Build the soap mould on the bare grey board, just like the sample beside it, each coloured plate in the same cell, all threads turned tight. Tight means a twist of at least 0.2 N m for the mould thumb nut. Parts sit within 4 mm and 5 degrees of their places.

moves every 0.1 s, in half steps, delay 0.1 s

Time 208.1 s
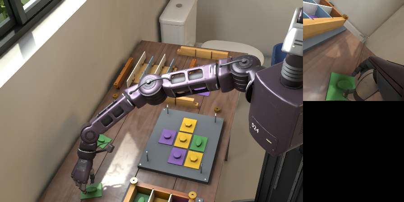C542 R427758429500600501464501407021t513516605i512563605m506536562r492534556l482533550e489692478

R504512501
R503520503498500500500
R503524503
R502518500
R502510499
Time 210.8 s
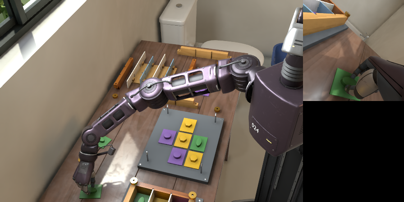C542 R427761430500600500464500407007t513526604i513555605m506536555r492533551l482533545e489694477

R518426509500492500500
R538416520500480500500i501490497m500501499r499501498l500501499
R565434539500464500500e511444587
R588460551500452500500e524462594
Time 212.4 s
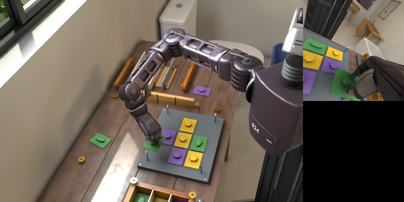C542 R490740466500600500573500432008t514525604i513554605m506537553r492536547l482535543e512678527

R509578504
R502558500
R500534498
R500520498
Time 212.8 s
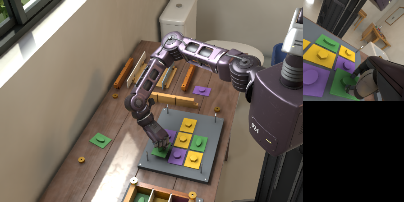C542 R492753468501600500576499435008t514525604i513554605m506537553r492536547l482535543e510681525

R502512499
R500508498
R500504498
hold
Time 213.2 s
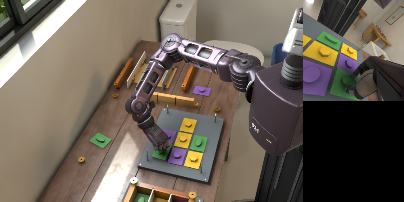C542 R492755468501600500576499435008t514525604i513554605m506537553r492536547l482535543e509682524

hold
R499506498498494500500
R497512497497490497500
R499514498497492497500
R500512498499496498500
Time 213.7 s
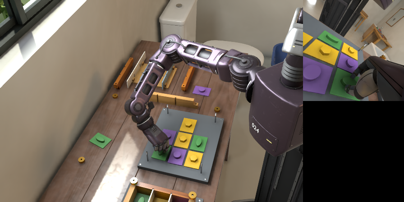C542 R492756467502600499578498438008t514525604i513554605m506537553r492536547l482535543e508683523

hold
hold
hold
Rt500505499i500495499
R500502500t500499500i500499500
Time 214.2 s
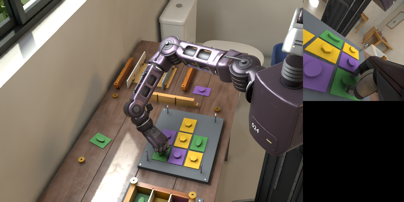C542 R492757467503600498579496439008t514525604i513554605m506537553r492536547l482535543e508683522

Rt500498500i500502500
Rt500496500i500504500
Rt500493500i500507500m500500502r500500501l500500501
Rm500500505r500497503l501498502
Rt499495500r500499505l500498504
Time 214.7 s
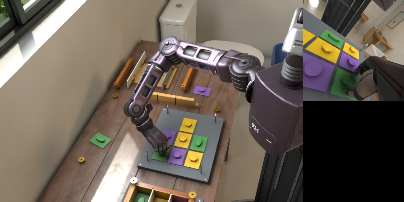C542 R491757467503600498579496439014t513521604i513559605m506537553r492536547l482535543e508683522

Rm500500505r500499503l500499503
Rm499500504r500500502l500500502
Rm499499504r500501503l500500503
R500492498r500501503l500500502
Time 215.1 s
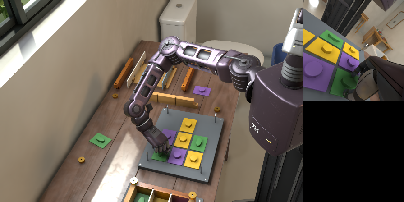C542 R491757467503600498579496439021t513516604i513562605m506537560r492534551l482533547e508683522

R500474498
R500454498r500500501l501500501e511474515
R502438499r500499501
R502434499
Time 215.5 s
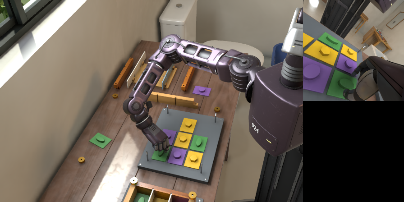C542 R491753467503600498579496439020t513516604i513563605m505536562r492535554l482533549e509681523

R502442500l500500501
R502462500
R500482498
hold
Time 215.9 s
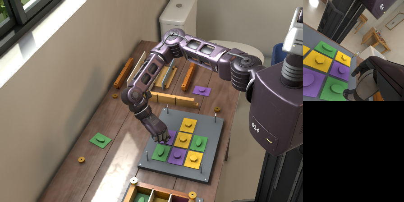C542 R491741468503600498579497439020t513516604i513563605m505536562r492534555l482533550e511678526

R500502498
hold
hold
hold
hold
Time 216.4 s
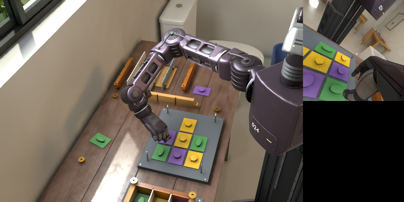C542 R491740467503600498579496439020t513516604i513563605m505536562r492534555l482533550e511678526

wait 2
B497498503
B488491513
B476482528
R505502505 B465472541
B458466550
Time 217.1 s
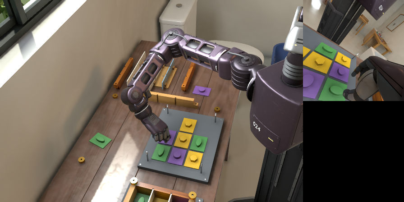C542 R492741468503600498582496442020t513516604i513563605m505536562r492534555l482533550e511678528

B454463554
B454463554
B459467548
B468474539
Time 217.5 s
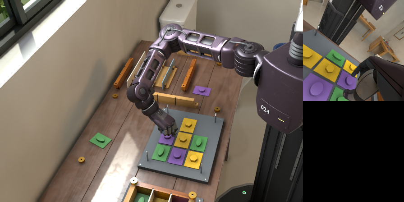C542 R499741475503600498589496455020t513516604i513563605m505536562r492534555l482533550e508678536

B478483526
B491493511
hold
hold
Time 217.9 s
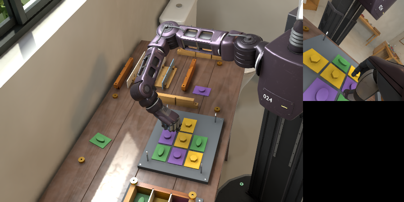C542 R502741478503600499593496463020t513516604i513563605m505536562r492534555l482533550e505678539

hold
hold
hold
hold
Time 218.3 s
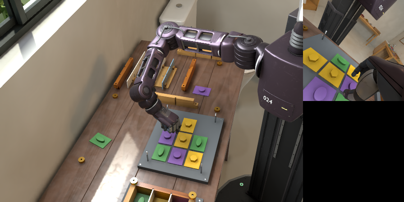C542 R502741477503600499593496462020t513516604i513563605m505536562r492534555l482533550e505678539

hold
R519496498
R539492499500498502500
R568508500501496502500
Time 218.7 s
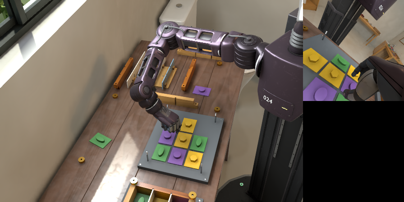C542 R503740477504600499593496462020t513516604i513563605m505536562r492534555l482533550e506678540

R587532499501496504500
R597548499501496504500
R593550500501496502500
R568548500502496500500
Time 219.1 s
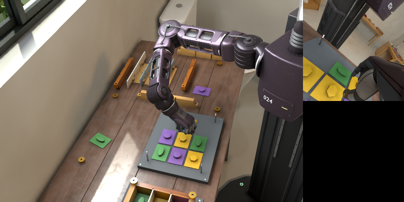C542 R518745477501600499594499465020t513516604i513563605m505536562r492534555l482533550e508678543

R542546498
R517532498500498500500
hold
hold
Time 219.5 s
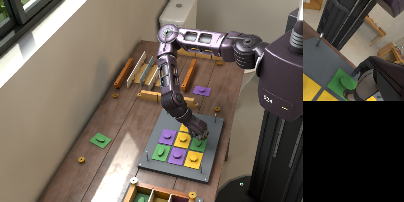C542 R528753477500600500594500467020t513516604i513563605m505536562r492534555l482533550e507681541

hold
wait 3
R499502498
hold
hold
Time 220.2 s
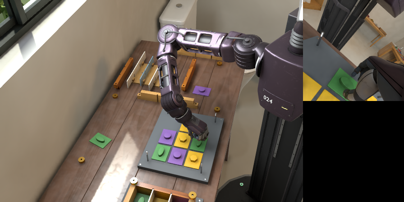C542 R528753477500600500594500467020t513516604i513563605m505536562r492534555l482533550e507681541

hold
R507512498500498502500
R510522494500496502500
R509526496500496500500
R503520497
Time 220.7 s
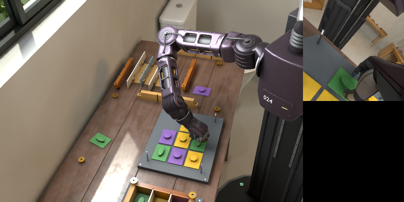C542 R529756477500600500595500469020t513516604i513563605m505536562r492534555l482533550e506682540

R502512499
hold
hold
hold
Rt500505500i500495500
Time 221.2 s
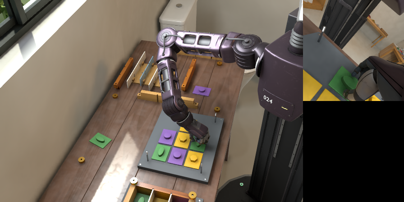C542 R529757477500600500595500469020t513516604i513563605m505536562r492534555l482533550e506683538

hold
Ri500495500
Rt500504500i500495500
Ri500495500
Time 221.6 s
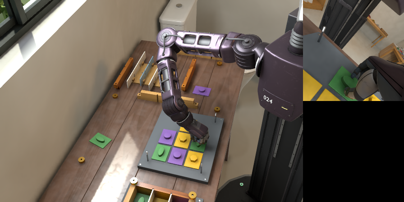C542 R529757477500600500595500469013t513521604i513558605m505536562r492534555l482533550e506683538

Rt500503500i500495500
Rt500504500i500495500
Ri500494500
Rt500502500i500496499
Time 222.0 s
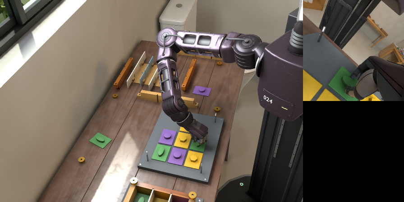C542 R529757477500600500595500469009t513523605i513553606m505536562r492534555l482533550e506683538

Rt501507498i501492497m500501499r500500499l500500499
Rt501510497i502490496m501500497r500500497l501500498
Rt501511497
Rt501512497i502489497m500500497l501500498
Ri501489497m500500497r500500498l500500498
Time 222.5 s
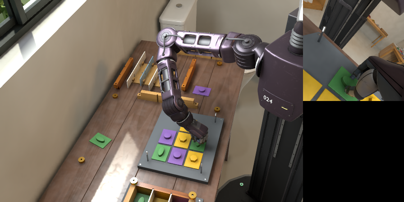C542 R529757477500600500595500469007t513524604i513552605m506536560r492534553l482533548e506683538

Rr500500498l500500498
hold
Rm500500497r500500498l500500498
hold
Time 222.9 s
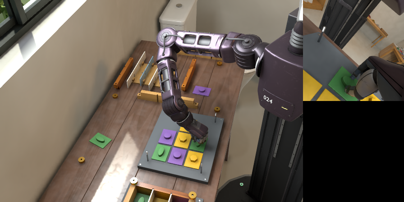C542 R529757477500600500595500469007t513524604i513552606m506536557r492534551l482533546e506683538

R500496498
R500492498m500501498r500501498l500501498
R502492499
R502494499500502500500
